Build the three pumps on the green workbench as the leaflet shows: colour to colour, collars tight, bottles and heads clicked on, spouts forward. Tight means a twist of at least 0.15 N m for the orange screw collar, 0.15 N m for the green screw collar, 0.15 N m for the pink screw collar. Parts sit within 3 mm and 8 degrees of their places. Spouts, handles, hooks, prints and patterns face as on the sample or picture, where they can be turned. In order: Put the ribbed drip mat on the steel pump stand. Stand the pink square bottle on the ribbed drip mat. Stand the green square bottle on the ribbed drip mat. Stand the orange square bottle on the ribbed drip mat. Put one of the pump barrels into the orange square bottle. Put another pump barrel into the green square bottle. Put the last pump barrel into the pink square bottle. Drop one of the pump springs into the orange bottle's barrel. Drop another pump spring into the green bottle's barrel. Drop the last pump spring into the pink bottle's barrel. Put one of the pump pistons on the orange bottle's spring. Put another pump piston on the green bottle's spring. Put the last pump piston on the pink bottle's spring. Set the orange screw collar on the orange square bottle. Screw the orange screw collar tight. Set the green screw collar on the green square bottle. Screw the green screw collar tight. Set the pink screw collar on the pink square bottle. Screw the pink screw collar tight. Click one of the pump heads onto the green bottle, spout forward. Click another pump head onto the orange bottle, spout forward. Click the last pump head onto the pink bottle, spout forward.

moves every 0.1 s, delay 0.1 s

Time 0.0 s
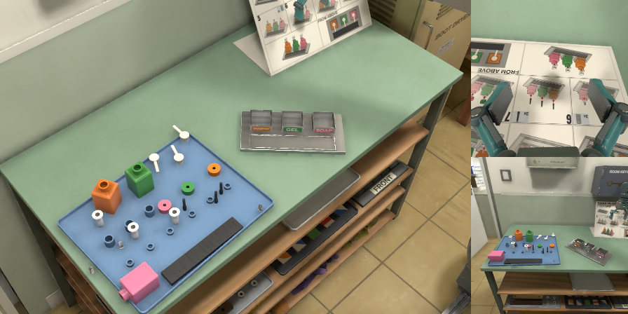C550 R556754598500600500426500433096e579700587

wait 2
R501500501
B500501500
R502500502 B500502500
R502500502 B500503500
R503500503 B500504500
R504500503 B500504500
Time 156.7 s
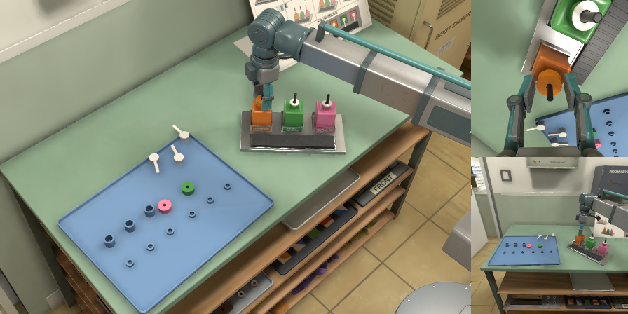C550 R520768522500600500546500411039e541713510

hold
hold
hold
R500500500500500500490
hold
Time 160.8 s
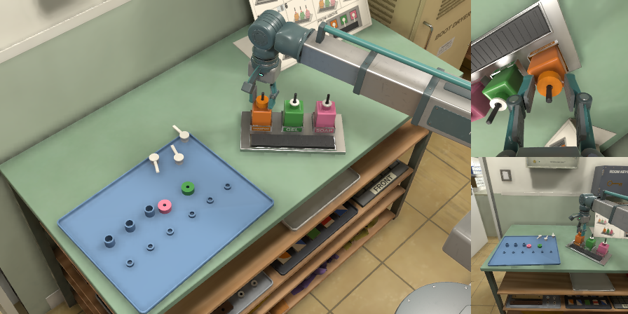C550 R520769522500600500406500534040e541713509

R500500500500432500500
R500500500500432500500
R500500500500432500500
R500500500500433500500
R500500500500433500500
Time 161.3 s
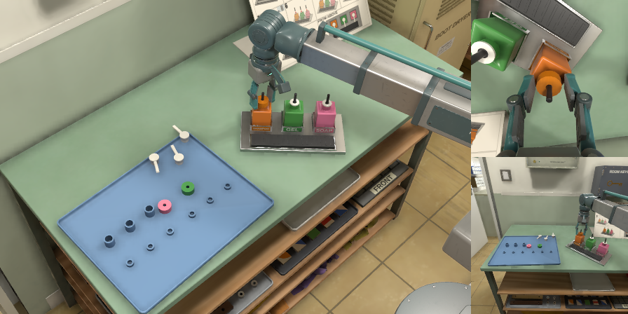C550 R520769522499600500419500441040e541713510

R500500500500433500500
R500500500501432500500
R500500500501432500500
R500500500500432500500
R500500500500432500500
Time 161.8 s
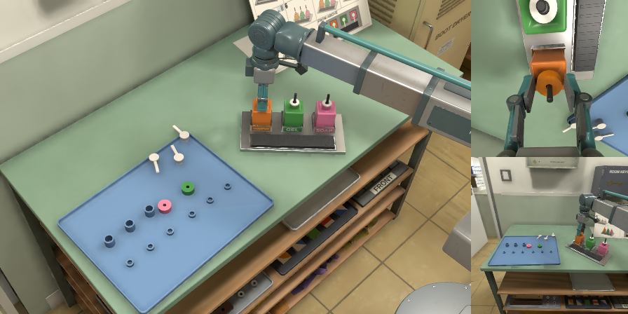C550 R520769522500600500504500400040e541713509

R500500500500436500485
R500500500500451500500
R500500500500470500500
R500500500500486500500
hold
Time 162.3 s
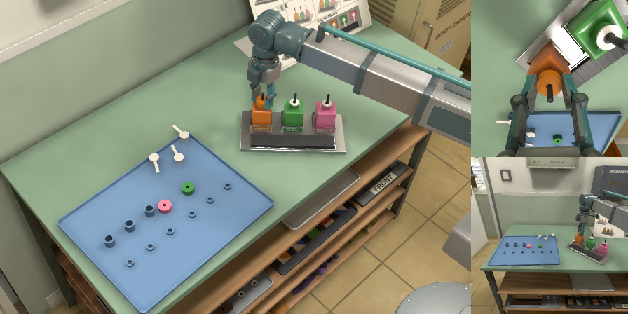C550 R520769522500600500576500435032e541713510

hold
hold
R500500500500500500490
hold
hold
hold
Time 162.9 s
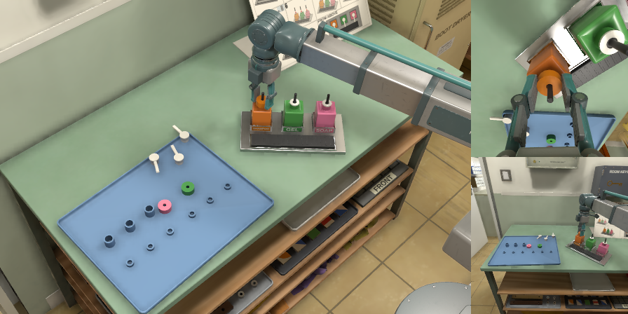C550 R520769522500600500578500437032e541713510

hold
R500500500500523500500
R500500500500545500500
R500500500500563500500
R500500500500568500500
R500500500500570500500
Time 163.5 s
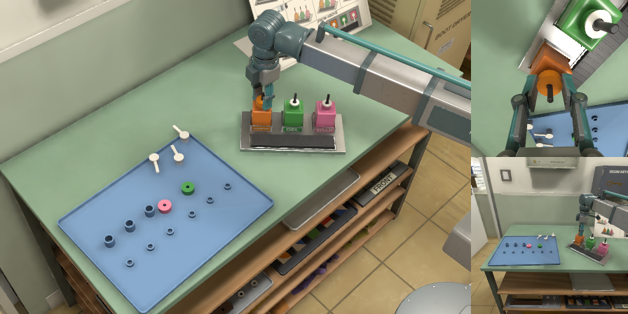C550 R520769522500600500547500412032e541713510

R500500500500570500500
R500500500500571500500
R500500500500571500500
R500500499500571500500
R500500499500570500500
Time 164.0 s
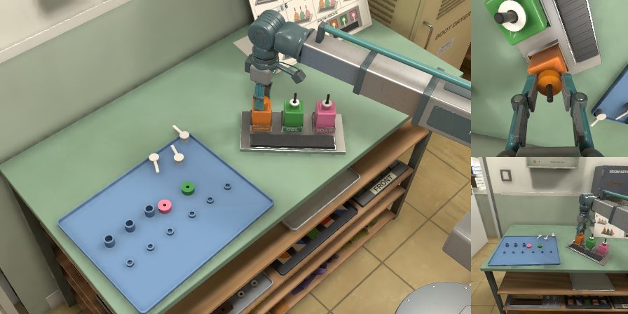C550 R520769523500600500441500419032e541713509

R500500499500570500500
R500500499499570500500
R500500499499571500500
R500500499500571500500
R500500499500571500500
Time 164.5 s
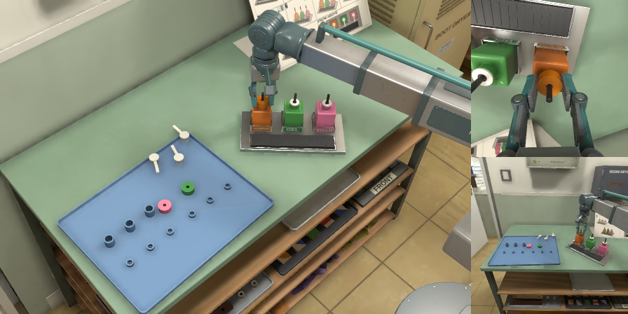C550 R520769523500600500400500497032e541713510

R500500499500571500500
R500500499500571500500
R500500499500569500500
R499500499499561500500
R499500499499551500500
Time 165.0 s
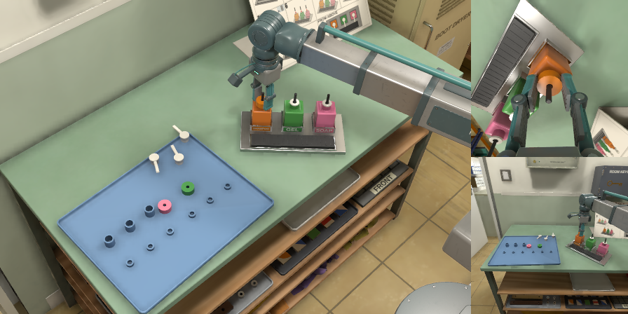C550 R520769523500600501454499589032e541713509

R499500499499539500500
R500500500500530500500
R501500500500519500500
hold
hold
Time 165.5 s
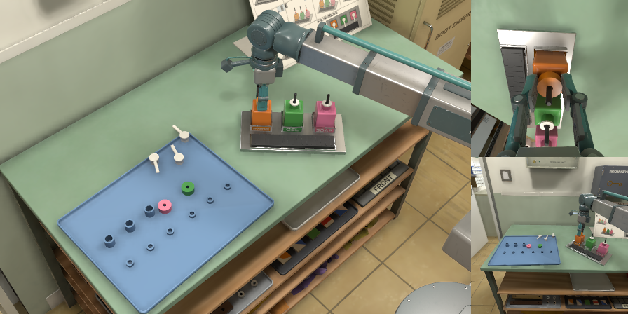C550 R519769522500600500496500600032e541713510

hold
hold
R502500499500502500510
hold
hold
hold
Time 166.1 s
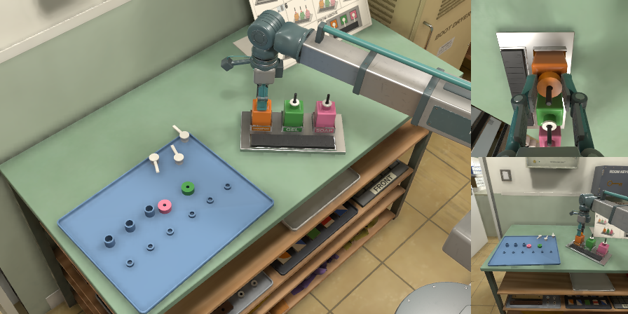C550 R519769522499600500500500600034e541713510

hold
hold
R500493501
R500481501
R496468497500498500500
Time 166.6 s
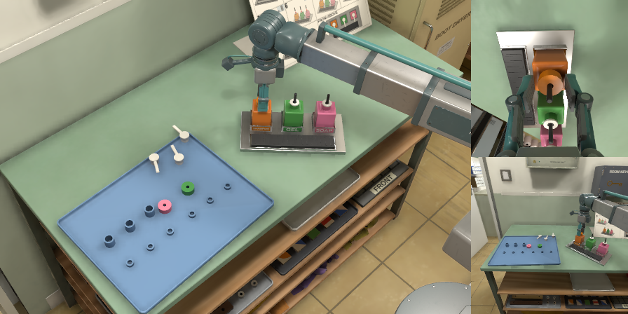C550 R520768522500600500501500600042e541713509

R491457489500495500500
R481460477500490500500
R470472464500484500500
R461488454500479500500
R456501448500476499500
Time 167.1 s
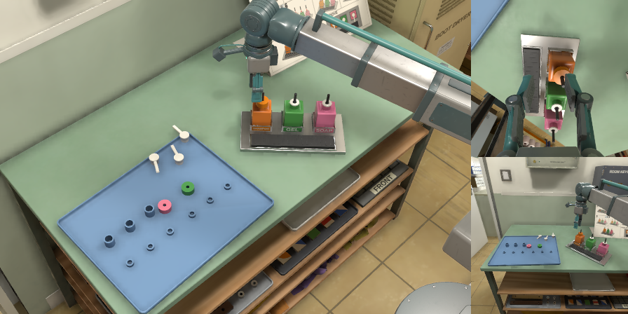C550 R513754514499600500488500599042e537701504

R455509447500476500503
R455516447500476500500
R456521448500476500500
R457526449500477500500
R459531450499478500500
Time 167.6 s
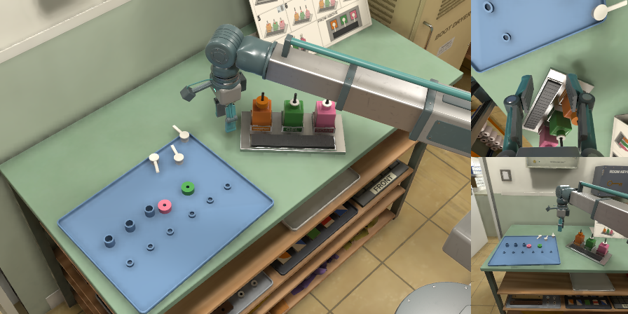C550 R494759492500600501455500589045e519704486

R460535452499478500500
R461538454499479501500
R462541456500480501500
R468539462500483501500
R477535472500487500500
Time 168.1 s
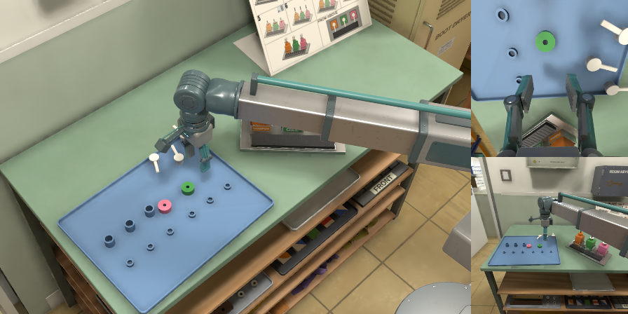C550 R476776471500600500428500569045e501719466

R486526483500492500500
hold
hold
hold
hold
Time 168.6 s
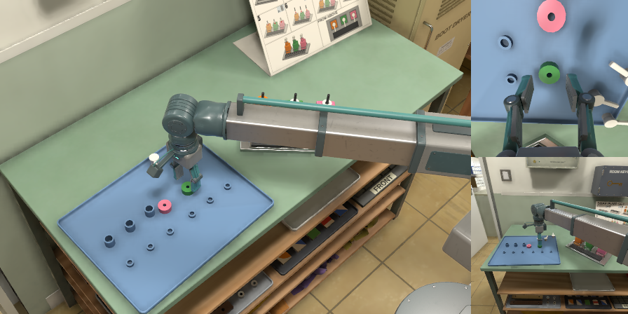C550 R473782467500600500423500564045e497725462

R500507500
R500514500
R500518500
R500517500
R500512500
R500508500
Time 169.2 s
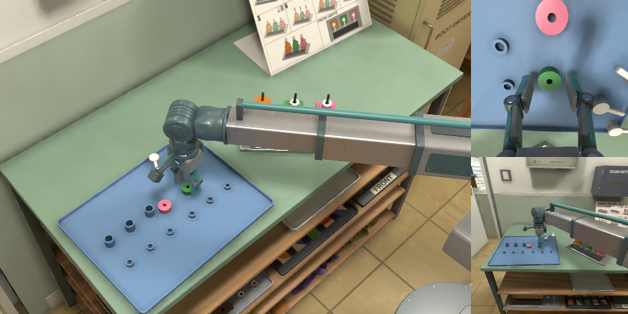C550 R473787467500600500423500564045e497729462

hold
R500502500
hold
R500500500500500500480
hold
R500500500
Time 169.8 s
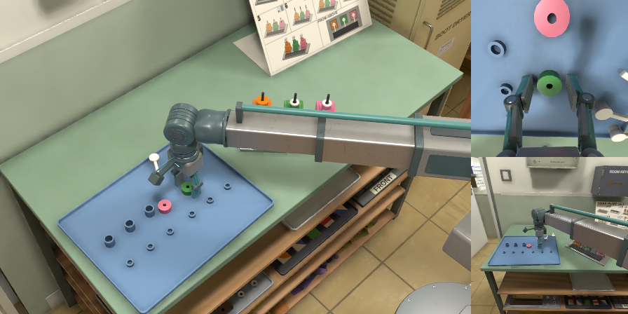C550 R472789467500600500423500564045e497731462

hold
hold
hold
R502494501500499500500
R504484503500498500500
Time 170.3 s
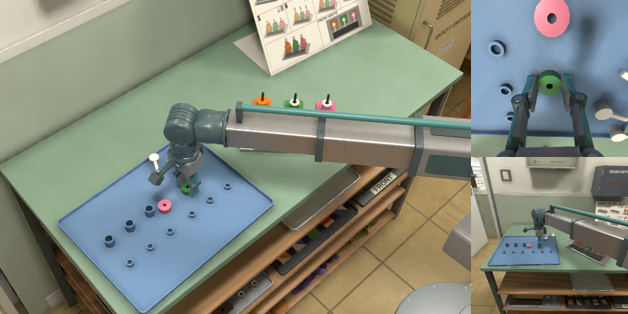C550 R472789467500600500423500564031e497731462

R513476510500493500490
R525474521500486500500
R537475530500480500500
R543477534500477500500
R544478535500476500500
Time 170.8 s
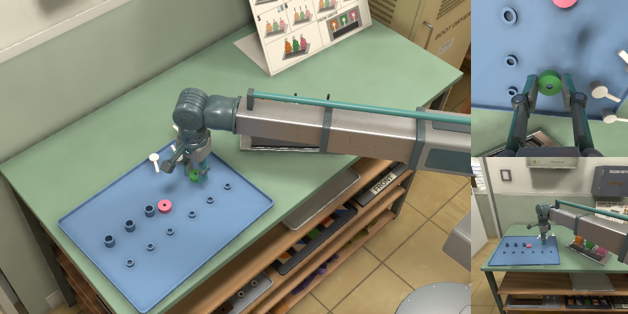C550 R481780474500600500414500551031e508722470

R544478535500476500500
R544478536500476500500
R544478536500475500500
R544478536500475499500
R545478536500475499500
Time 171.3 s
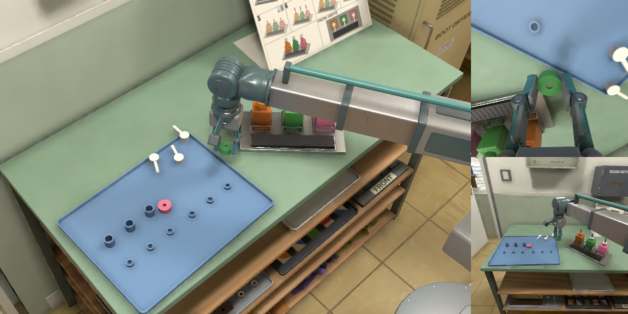C550 R500771489499600500402499517031e526714482

R545479535501476499500
R544478535501476500500
R544478535501476500500
R544478536500476500500
R544478536500475500500
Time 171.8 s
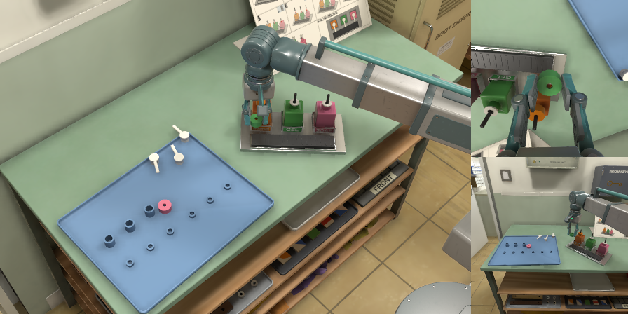C550 R519761504499600500402499482031e543706494

R545479536500475499500
R543480535500475499500
R542482533501476499500
R534492527501480500500
R523506518
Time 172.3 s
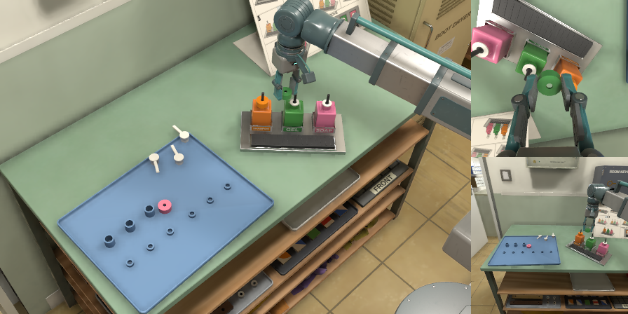C550 R537753519500600500414500449031e559700506

R511514509
hold
R500506501
R500502500
hold
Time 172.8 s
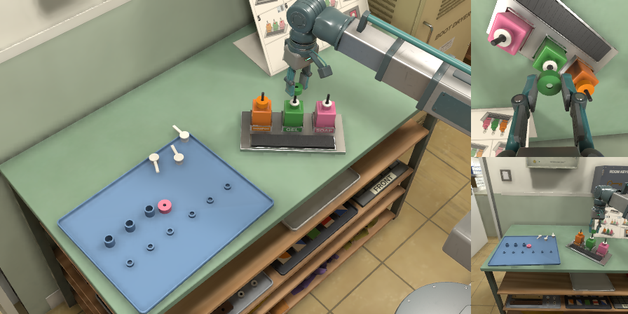C550 R541756522500600500418500443031e562703508

hold
R500505499499500500500
R500510499
R500514499
R500514500
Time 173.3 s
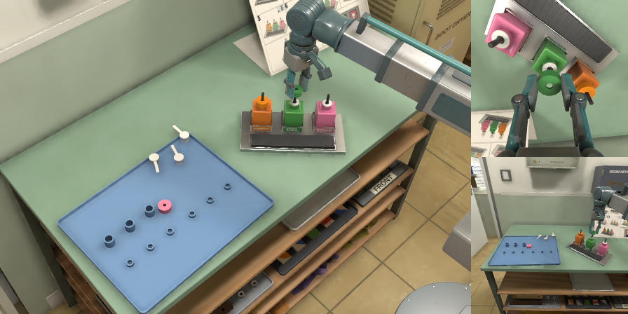C550 R541758522500600500418500443031e562704508

R500514500
R500515500
R500515500
R500514500
R500511501
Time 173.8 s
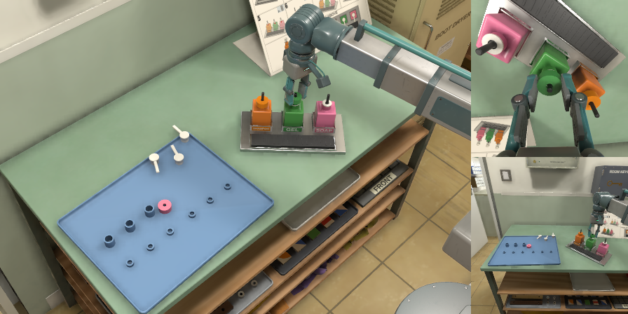C550 R541765522500600500418499443031e562709508

R500509501501503500500
R500506501501520500500
R500503500500539500500
R500502500500554500500
R500502500500561500500
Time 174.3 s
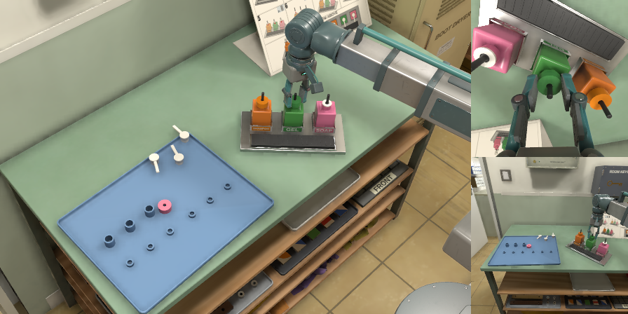C550 R541767522500600500406500466031e562712508

R500502500500563500500
R500502500500563500500
R500502500500563500500
R500502500500563500500
R500502500500563500500
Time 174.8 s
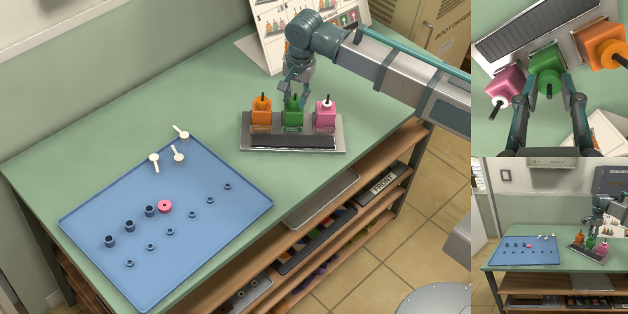C550 R541767522500600500420500559031e562712507

R500502500499563500500
R500502500500564500500
R500502500500564500500
R500502500500563500500
R500502500500560500510
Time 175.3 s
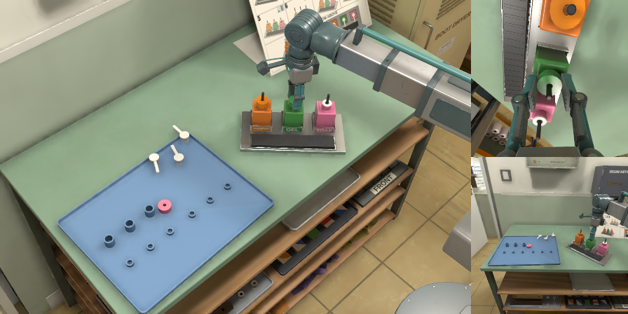C550 R541767522500600500497500600031e561712508

R500502500500545500509
R500502500500524500500
R500502500500491500500
R500500500500463500500
R500499500500444500500
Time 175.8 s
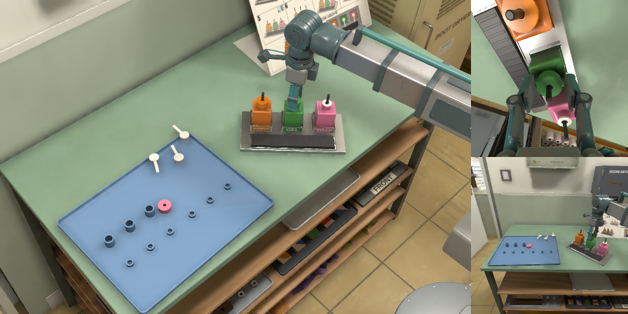C550 R541768522500600500519500598040e561713508

R500499500500436500500
R500500500500434500500
R500500500500433500500
R500500500500433500500
R500500500500433500500
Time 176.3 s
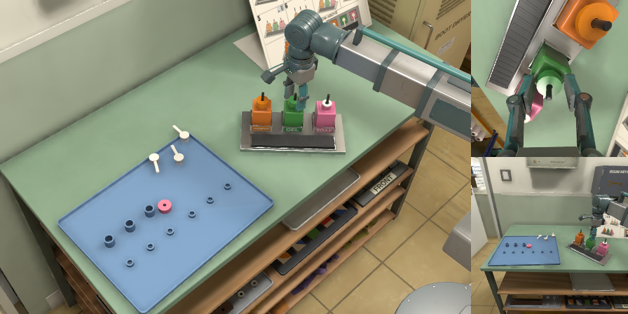C550 R541768522500600500431500573040e561712508

R500500500500433500500
R500500500500433500500
R500500500500433500500
R500500500500433500500
R500500500500433500500
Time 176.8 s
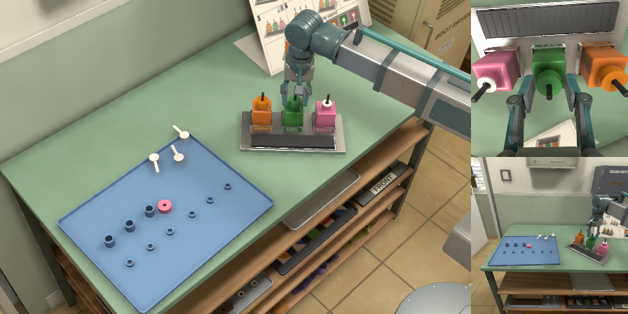C550 R541768522500600500401500485040e562712508

R500500500500433500500
R500500500500433500500
R500500500500433500500
R500500500500433500500
R500500500500433500500
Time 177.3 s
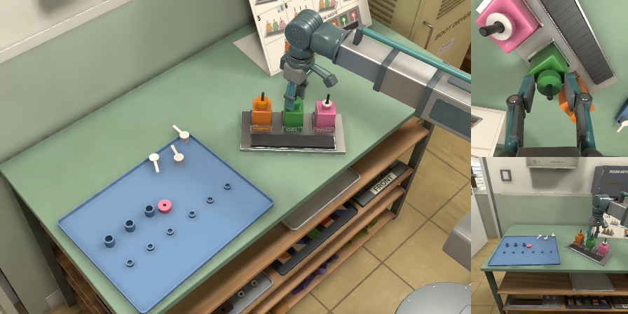C550 R541768522500600500448500414040e562712508

R500500500500433500500
R500500500500433500500
R500500500501433500500
R500500500501433500500
R500500500500433500500
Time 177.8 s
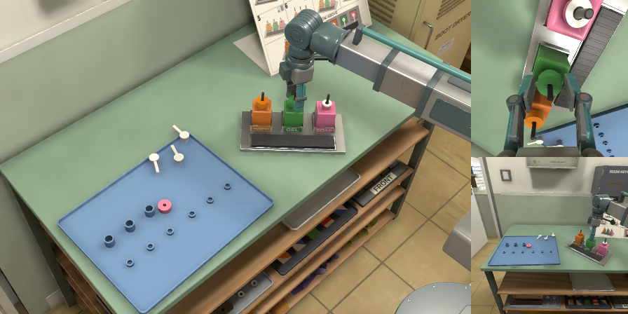C550 R541768522500600500550500413040e562712508

R500500500500433500500
R500500500500433500500
R500500500500433500500
R500500500500433500500
R500500500500436500485
